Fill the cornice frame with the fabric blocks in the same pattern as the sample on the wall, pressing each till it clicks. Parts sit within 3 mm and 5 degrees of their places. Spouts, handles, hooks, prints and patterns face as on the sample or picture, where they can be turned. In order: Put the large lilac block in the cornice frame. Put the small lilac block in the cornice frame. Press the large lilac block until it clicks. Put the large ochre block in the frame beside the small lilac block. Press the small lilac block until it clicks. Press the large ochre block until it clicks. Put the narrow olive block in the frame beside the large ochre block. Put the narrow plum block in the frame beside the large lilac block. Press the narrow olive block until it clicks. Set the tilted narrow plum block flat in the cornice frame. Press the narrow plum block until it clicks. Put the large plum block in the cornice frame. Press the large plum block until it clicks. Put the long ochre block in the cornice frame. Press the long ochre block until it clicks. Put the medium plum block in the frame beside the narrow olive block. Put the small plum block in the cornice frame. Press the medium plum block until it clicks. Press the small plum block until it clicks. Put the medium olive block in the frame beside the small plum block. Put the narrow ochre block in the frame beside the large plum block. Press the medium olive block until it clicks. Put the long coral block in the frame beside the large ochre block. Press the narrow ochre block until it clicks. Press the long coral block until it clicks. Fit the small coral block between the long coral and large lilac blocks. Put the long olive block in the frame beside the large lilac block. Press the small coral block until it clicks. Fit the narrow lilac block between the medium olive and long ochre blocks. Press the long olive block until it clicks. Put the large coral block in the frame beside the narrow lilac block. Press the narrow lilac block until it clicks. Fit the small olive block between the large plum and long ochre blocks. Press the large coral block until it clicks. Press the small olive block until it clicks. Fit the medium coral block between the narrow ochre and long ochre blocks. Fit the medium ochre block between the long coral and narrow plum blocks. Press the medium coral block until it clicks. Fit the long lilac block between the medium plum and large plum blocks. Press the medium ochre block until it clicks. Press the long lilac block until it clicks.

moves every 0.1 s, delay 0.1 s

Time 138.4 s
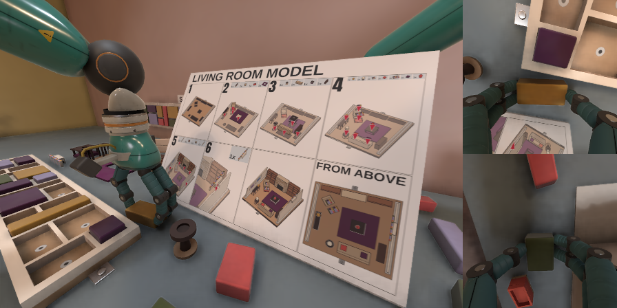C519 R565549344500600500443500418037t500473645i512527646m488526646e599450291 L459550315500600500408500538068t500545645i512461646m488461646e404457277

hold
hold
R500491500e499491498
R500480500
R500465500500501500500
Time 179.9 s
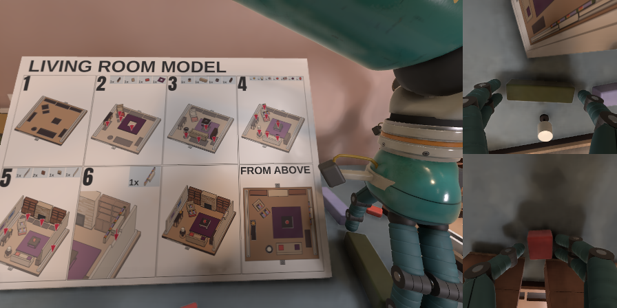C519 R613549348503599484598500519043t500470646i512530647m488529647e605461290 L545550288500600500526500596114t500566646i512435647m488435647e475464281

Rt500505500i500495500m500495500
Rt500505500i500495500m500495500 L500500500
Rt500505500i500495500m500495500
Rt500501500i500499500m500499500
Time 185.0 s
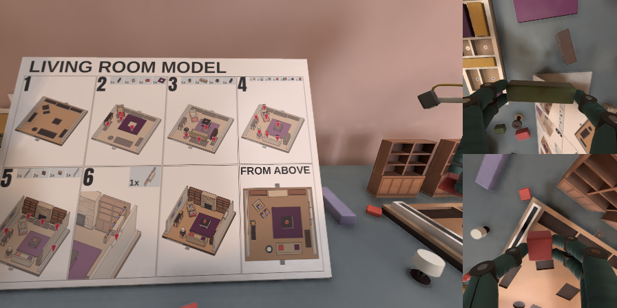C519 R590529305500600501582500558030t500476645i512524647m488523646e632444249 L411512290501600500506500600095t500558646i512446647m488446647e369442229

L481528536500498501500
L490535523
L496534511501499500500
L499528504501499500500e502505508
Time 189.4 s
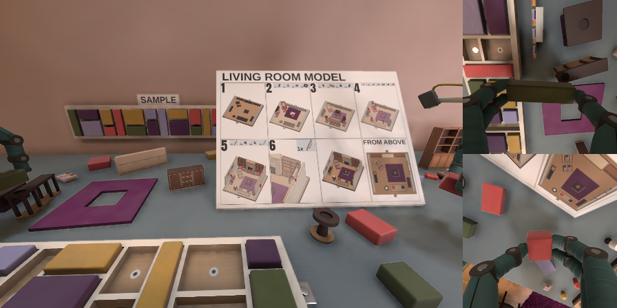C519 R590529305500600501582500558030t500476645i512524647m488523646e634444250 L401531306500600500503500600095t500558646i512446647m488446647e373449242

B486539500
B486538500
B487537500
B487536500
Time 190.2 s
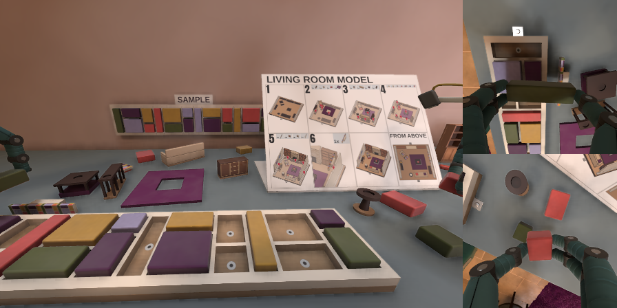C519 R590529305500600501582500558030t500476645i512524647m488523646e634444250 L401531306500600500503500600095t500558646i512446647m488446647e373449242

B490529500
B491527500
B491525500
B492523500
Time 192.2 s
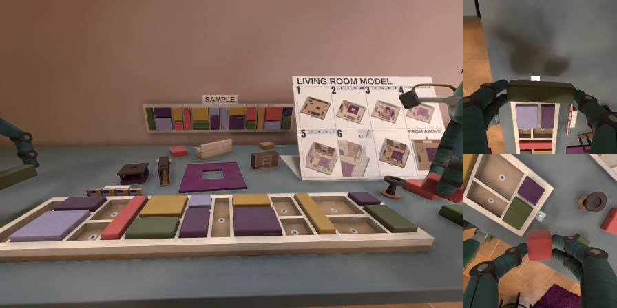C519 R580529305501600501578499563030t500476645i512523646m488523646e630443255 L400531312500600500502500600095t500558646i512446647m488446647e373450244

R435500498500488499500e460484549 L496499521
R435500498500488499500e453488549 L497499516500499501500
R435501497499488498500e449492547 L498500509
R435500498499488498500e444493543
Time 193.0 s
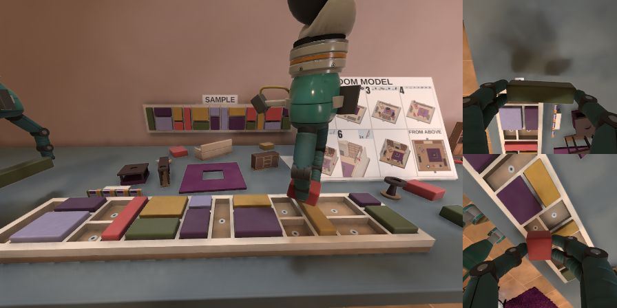C519 R524530303507600500550496586030t500476645i512523646m488523646e587435292 L398531320500600501501499600095t500558646i512446647m488446647e377452251

R436500498499488499500e437504513
R435500498499488498500
R435500498500488498500 L500499500
R435501498500488499500
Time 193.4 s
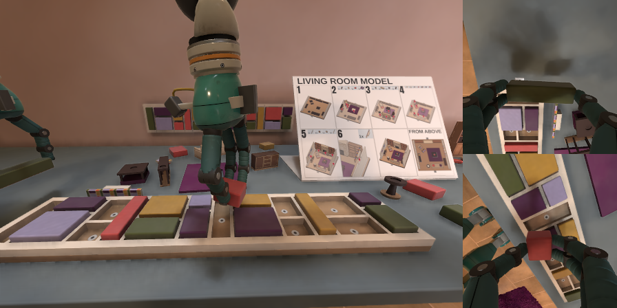C519 R496529303510599500534497594030t500476645i512523646m488523646e560437299 L398531320500600500501500600095t500558646i512446647m488446647e377452251

R436501498499488499500e440515494
R435501498499488498500e438517488
R435500498499488498500e439521483
R437501498499488499500e440523477
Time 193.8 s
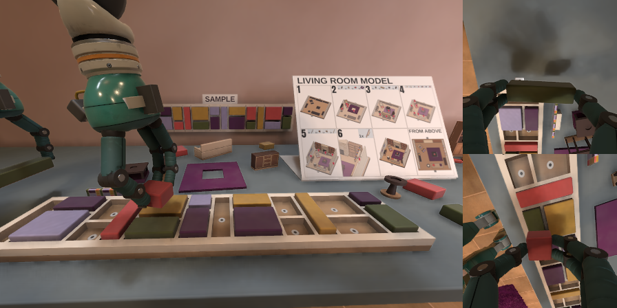C519 R468530302513599500516498599030t500476645i512523646m488523646e533444297 L398530320500600500501500600095t500558646i512446647m488446647e377452251

R445505499499490499500
R454510500500492499500
R469516500500493499500
R483518500500495500500
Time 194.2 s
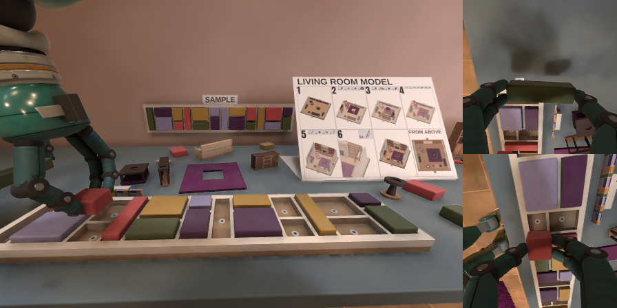C519 R445533301515599499502500600030t500476645i512523646m488523646e509456286 L398531320500600500501500600095t500558646i512446647m488446647e377452251

R493512501501497500500
hold
R500500501501500501500
hold
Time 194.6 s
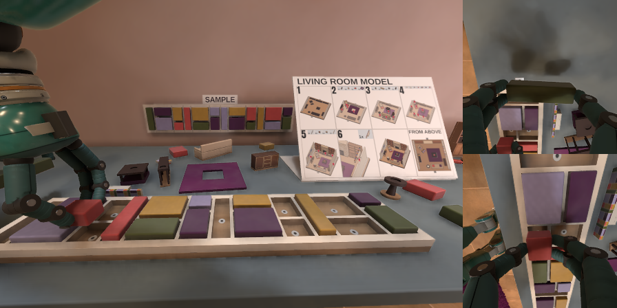C519 R443537301516599500498500600030t500476645i512523646m488523646e503462282 L398531320500600500501500600095t500558646i512446647m488446647e377452251

hold
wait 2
R499500500
L499500499
hold
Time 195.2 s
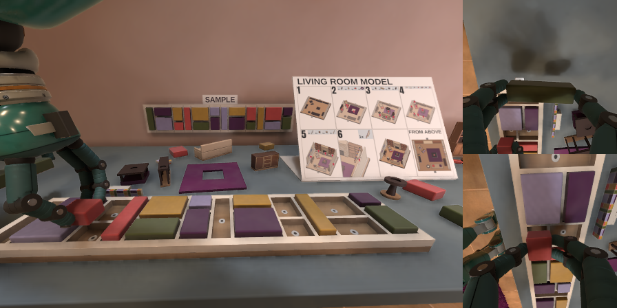C519 R442537301515599501498500600030t500476645i512523646m488523646e503462282 L398531320500600500501500600095t500558646i512446647m488446647e377452251

hold
hold
R502504499499501500500
R504509497498501500500
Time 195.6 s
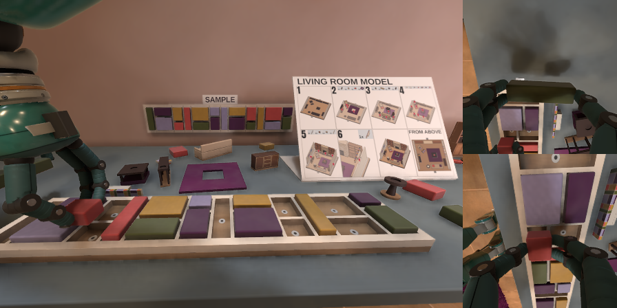C519 R442537301515599501498500600030t500476645i512523646m488523646e503462282 L398531320500600500501500600095t500558646i512446647m488446647e377452251

R503513497
R501514499
R500512500 L500500500
R500508500
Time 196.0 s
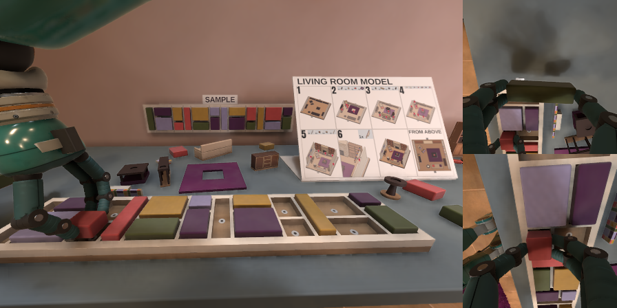C519 R443543300515599499499501600030t500476645i512523646m488523646e504465283 L398531320500600500501500600095t500558646i512446647m488446647e377452251

hold
hold
hold
R500502500t500512497i500491498m500491498
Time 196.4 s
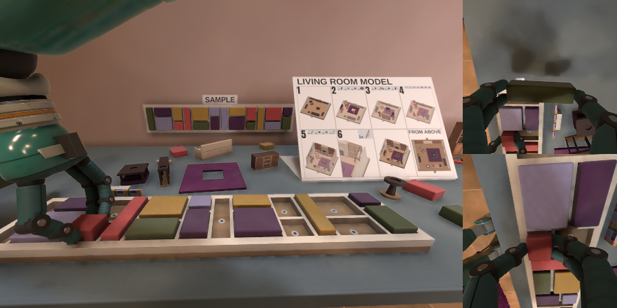C519 R443544300515599499499501600030t500475645i512523646m488523646e504466283 L398531320500600500501500600095t500558646i512446647m488446647e377452251

Rt500504499i500497499m500497499
R500502500t500499500i500501500m500501500
Rt500498500i500502500m500502500
R499501500t500497500i500503500m500503500
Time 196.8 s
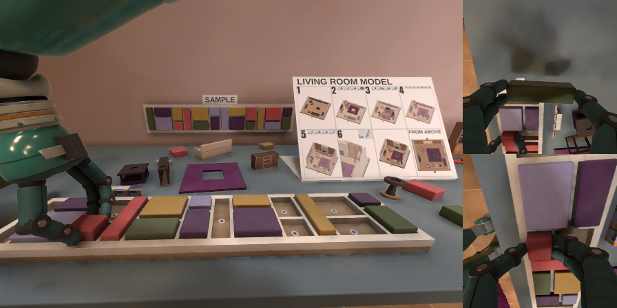C519 R444544301515599499499501600032t500474646i512524646m488524646e504466283 L398531320500600500501500600095t500558646i512446647m488446647e377452251

R499498500500500501500t500497500i500503500m500503500
R500492500500500503500i500503500
R501488500500500506500m500502500e515482513
R502492500500500510500
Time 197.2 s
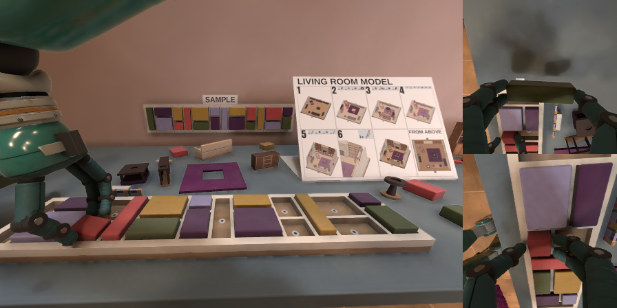C519 R443542300512599499499501600039t500471646i512527646m488527647e505465284 L398531320500600500501500600095t500558646i512446647m488446647e377452251

R503497499500500510500i500501500
R502498500500500507500
hold
hold
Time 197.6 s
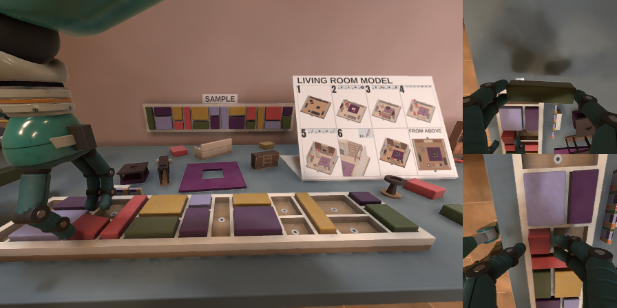C519 R444540300500600500499500600040t500471646i512528646m488528647e513459290 L398530320500600500501500600095t500558646i512446647m488446647e376451251

hold
R501498500500500504500t500497500i500503500m500503500
R502497500500500508500
R503497500499500510500
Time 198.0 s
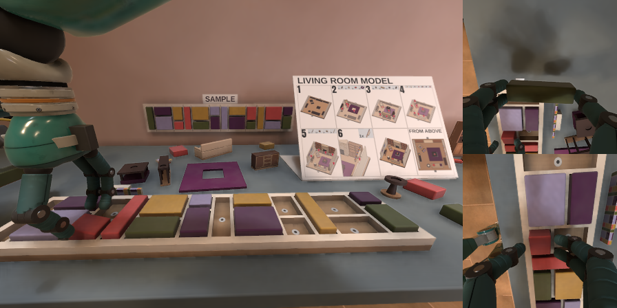C519 R444540300496600500499500600043t500469646i512529646m488529647e515458291 L398530320500600500501500600095t500558646i512446647m488446647e377451251

R503498500499500511500
R503499500499500511500
R503500500499500510500
R502501500499500510500
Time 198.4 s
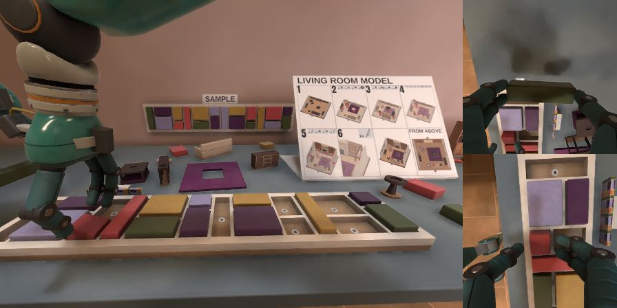C519 R445539300481598499499501600046t500468646i512531646m488531647e525457296 L398530320500600500501500600095t500558646i512446647m488446647e376451251

R502502500499500510500
R502507500499500506500e511503504
R501512500
R499512500
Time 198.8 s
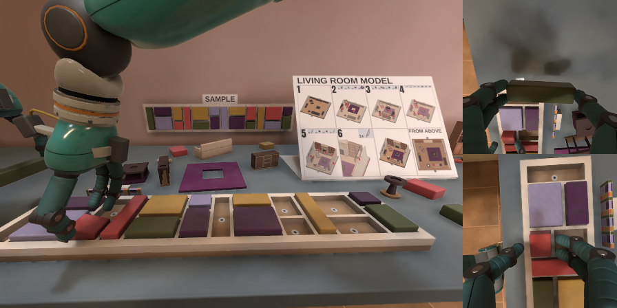C519 R445541300470595498499502600046t500468646i512531646m488531647e532458299 L398530320500600500501500600095t500558646i512446647m488446647e376452251

R500509500
R500504500
hold
hold
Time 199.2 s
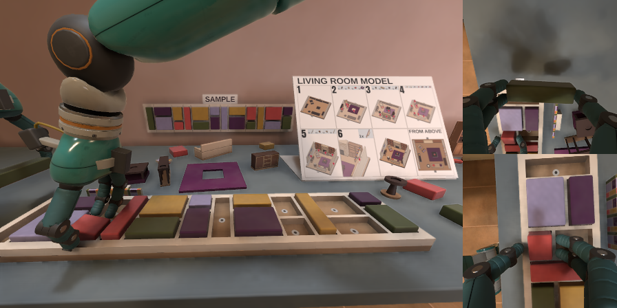C519 R445544300470595498499502600046t500468646i512531646m488531647e532460299 L398530320500600500501500600095t500558646i512446647m488446647e376451251

hold
Rt500509500i500492500m500492500
Rt500512500i500488500m500488500
Rt500511500
Rt500504498i500497499m500496499
Rt500509496i500494497m500492497
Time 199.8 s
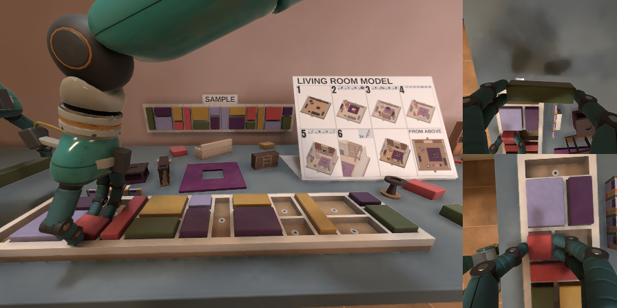C519 R445544301470595498499501600033t500475646i512524647m488525647e532460299 L398530320500600500501500600095t500558646i512446647m488446647e376451251

Rt500514494i500490496m500488496
Rt500514495i500489497m500487496 L500500500
Ri500488497m500486496
hold
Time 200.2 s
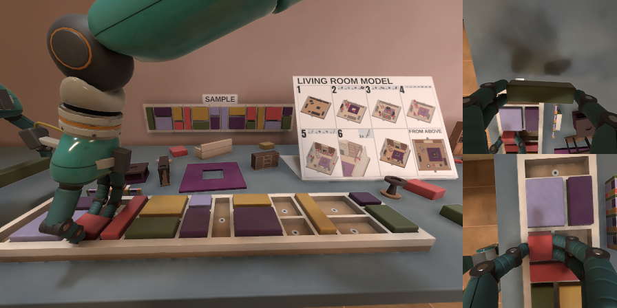C519 R445544301470595498499501600031t500477645i512525646m488526647e532460299 L398530320500600500501500600095t500558646i512446647m488446647e377451251

hold
R501498499
R502495499
R500493499500500495500
R498492499500500490500
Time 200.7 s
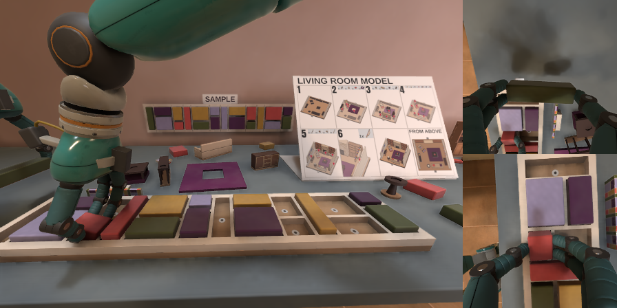C520 R446544301470595498499502600031t500477645i512525646m488526647e532460299 L398531320500600500501500600095t500558646i512446647m488446647e377452251

R496493500501500487500t500511497i500490497m500490497
R495494501501500486500t500508498i500491498m500491498
R495494501501500486500
R496495500501500487500t500509497i500492498
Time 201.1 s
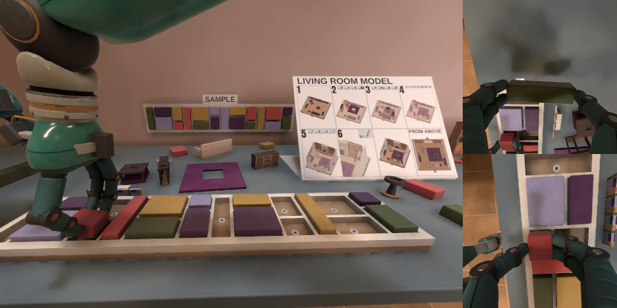C519 R445541300487599498499501600031t500476645i512524646m488524646e522458295 L398530320500600500501500600095t500558646i512446647m488446647e377452251

R498496499500500492500m500492498
hold
hold
hold
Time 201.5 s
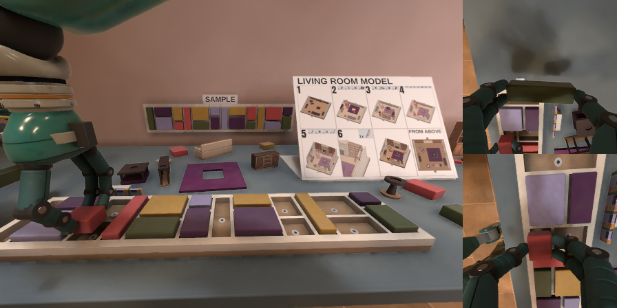C519 R444539300499600498499502600031t500476645i512524646m488524647e515459291 L398530320500600500501500600095t500558646i512446647m488446647e377452251

R499502501502501500500
R499504501503501500500
R500506500
R501508500
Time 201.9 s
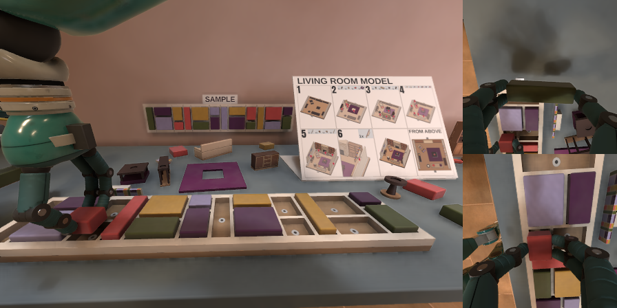C519 R444540300499600500500500600031t500476645i512524646m488524647e514459290 L398530320500600500501500600095t500558646i512446647m488446647e376452251

R500510500e498502498
R500510500e498501498
R500506500e499502500
Re501503501
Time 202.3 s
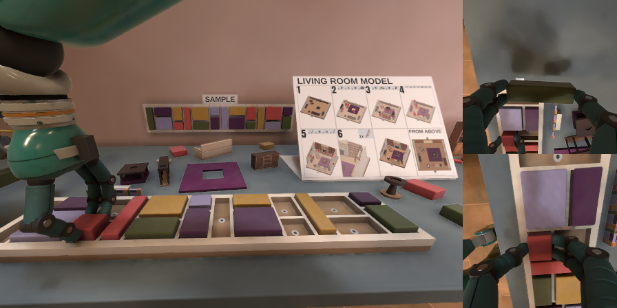C519 R444544301499600501500499600031t500476645i512524646m488524647e513460290 L398530320500600500501500600095t500558646i512446647m488446647e377452251

hold
hold
R500501500t500507498i500494498m500494498
Rt500502500i500498500m500498500
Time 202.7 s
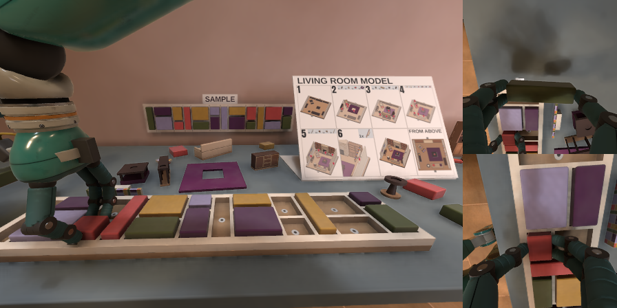C519 R444544301499600501500499600031t500476645i512524646m488524647e514461290 L398530320500600500501500600095t500558646i512446647m488446647e376451251

Rt500499500i500501500m500501500
R500498500t500498500i500502500m500502500
R500492500t500497500i500503500m500503500
R500486501
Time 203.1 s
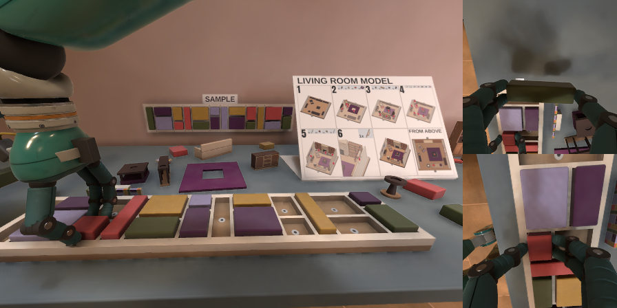C519 R444544300499600501500499600035t500474645i512526646m488526647e514461290 L398530320500600500501500600095t500558646i512446647m488446647e376451251

R500489501t500498500m500502500
Rt500498500
Ri500501500
hold
Rt500504500i500496500m500495500
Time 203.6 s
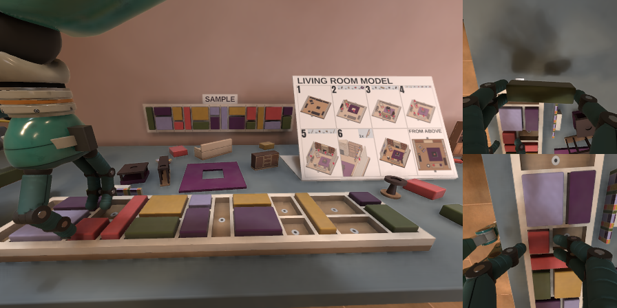C519 R444540301499600501500499600040t500471645i512528646m488528647e514458290 L398530320500600500501500600095t500558646i512446647m488446647e376451251

R500501500t500512500i500488500m500488500
Rm500488500
R500502500t500503500i500499500m500498500
R500502500t500505499i500496499m500495499
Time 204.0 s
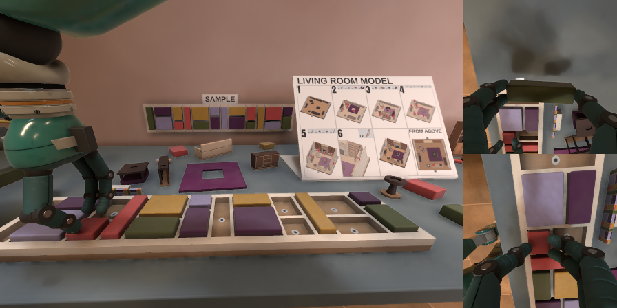C519 R444540301499600501500499600023t500480645i512520647m488519647e514459290 L398530320500600500501500600095t500558646i512446647m488446647e376451251

R500502500t500503500i500497500m500496500
R500502500t500504499i500496499m500495499
R500506500t500509497i500493498m500493498
R500510500t500501500i500499500m500499500
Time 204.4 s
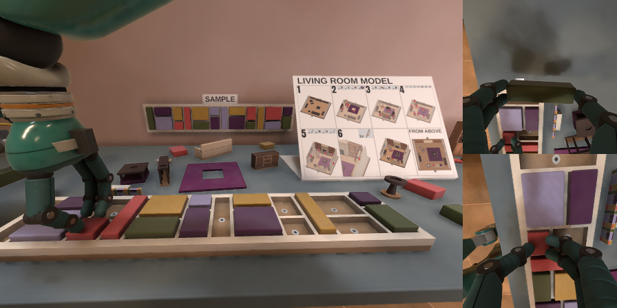C519 R444542301499600501500499600014t500484645i512516646m488515646e514459290 L398530320500600500501500600095t500558646i512446647m488446647e376451251

R500512500t500505499i500497499m500496499
R501514499t500507497i500494498m500494498
Rt500509496i500492497m500492497
Rt500507497i500494498m500493498
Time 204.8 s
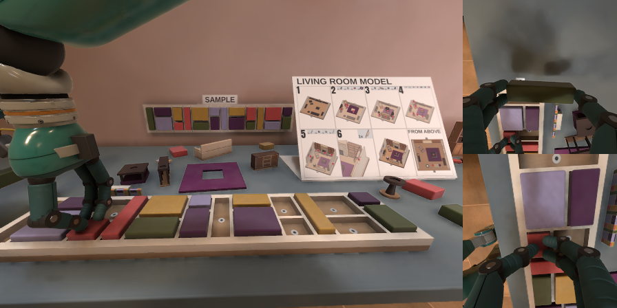C519 R443543301499600501500499600001t500492641i512511644m488509644e514461291 L398530320500600500501500600095t500558646i512446647m488446647e376452252

R501511497499500499500t500503500i500497500m500496500
Rt500500502m500499502
Rt500498502i500501502m500501502
R502507496t500497502i500502502m500502502 L502499499
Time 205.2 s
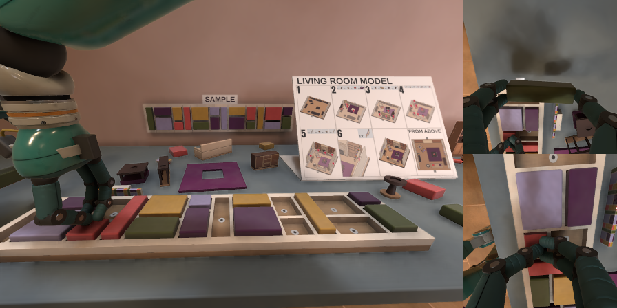C519 R443543302499600502500498600000t500496640i512507642m488506642e513461290 L398531320500600500501500600095t500558646i512446647m488446647e376452251

R504489499500500500500t500489503i500508503m500508503 L512500490
R511469502500502500500t500476505i500520504m500521504e514474505 L522500480500499499500
R530462506501503501500t500470504i500526503m500528503e532463513 L528502475
R550472504500503500500t500475502i500522501m500523501e548465518 L528508475500499500500
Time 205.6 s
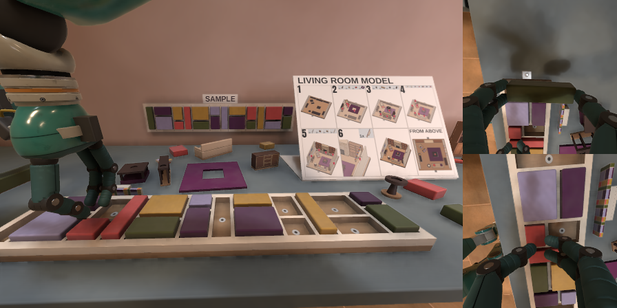C520 R447535302499600502502498600020t500481644i512519646m488518646e517456291 L404531314500600501500499600095t500558646i512446647m488446647e375451249

R562488504499504500500m500514500e556475519 L521517482499499500500
R564494506499504500500t500494500i500506500m500506500e557479514 L511518492
R564499505499503499500 L504513497
R564500504499503499500 L501505498
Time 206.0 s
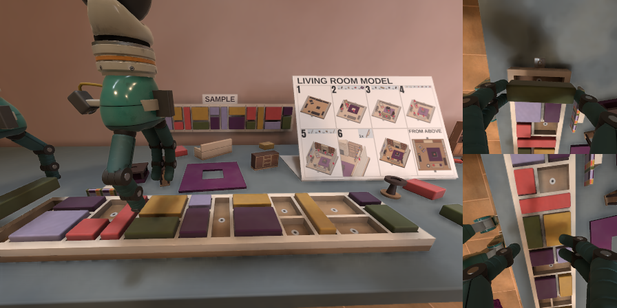C520 R473530304498600503507498600057t500462645i512536646m488536646e539443298 L412537308500600500499500600095t500558646i512446647m488446647e375451248

R565501503499504499500
R565500504499504500500e559492497
R565500505499503500500e559493492 L500500501
R564500505499503499500e557495488
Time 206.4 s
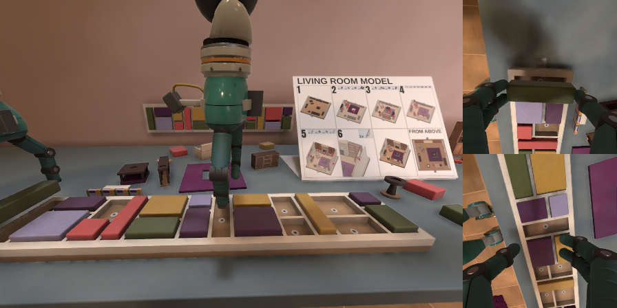C519 R501530306498600502513498599057t500462645i512537647m488536647e565439299 L412537307500600500499500600095t500558646i512446647m488446647e375452248

R564500504500504499500e557496483
R564500504500504499500e558498478
R565500504499504499500e556502474
R565501504499503499500e553503470
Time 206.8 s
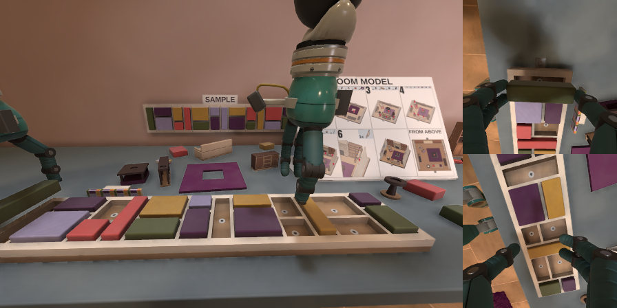C519 R529530307499600502518498598057t500462645i512537647m488536647e591438292 L412538308500600500499500600095t500558646i512446647m488446647e375452248

R564501505500503499500e552505465
R563499505500504500500e547504461
R565501504499504499500e542506460
R565501505500503499500e537507459
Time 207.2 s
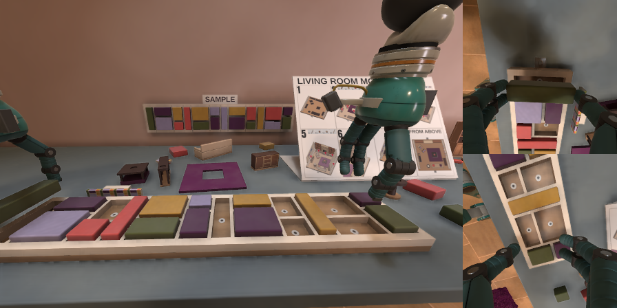C519 R557530309499600501523499597057t500462645i512537647m488536647e614439276 L412537308500600500499500600095t500558646i512446647m488446647e375452249

R564500505500503499500
R564499505500504499500
R565501504499504499500
R565500504500504499500
